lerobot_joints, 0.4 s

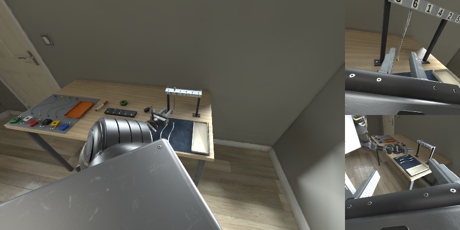R joints 71 38 -56 97 -52 46 -137, 494 -63 1201, -32 93 -16, 88 36 30, 110. L joints -30 27 30 101 11 -3 -143, 374 694 924, 85 53 -2, 53 -85 0, 32. Torso joints 788. Camera 89 74 1491, 35 66 -66, 89 -47 0
{"right_j1.pos": 70.9, "right_j2.pos": 37.6, "right_j3.pos": -55.9, "right_j4.pos": 97.1, "right_j5.pos": -51.6, "right_j6.pos": 46.0, "right_j7.pos": -136.6, "right_grip.pos": 100, "left_j1.pos": -30.5, "left_j2.pos": 26.5, "left_j3.pos": 30.5, "left_j4.pos": 100.7, "left_j5.pos": 11.1, "left_j6.pos": -3.2, "left_j7.pos": -143.1, "left_grip.pos": 29, "t1.pos": 787.8}

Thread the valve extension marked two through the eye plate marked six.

{"right_j1.pos": 70.9, "right_j2.pos": 37.6, "right_j3.pos": -55.9, "right_j4.pos": 97.2, "right_j5.pos": -51.6, "right_j6.pos": 46.0, "right_j7.pos": -136.6, "right_grip.pos": 100, "left_j1.pos": -32.2, "left_j2.pos": 25.8, "left_j3.pos": 30.9, "left_j4.pos": 102.8, "left_j5.pos": 11.5, "left_j6.pos": -3.4, "left_j7.pos": -143.1, "left_grip.pos": 29, "t1.pos": 787.8}
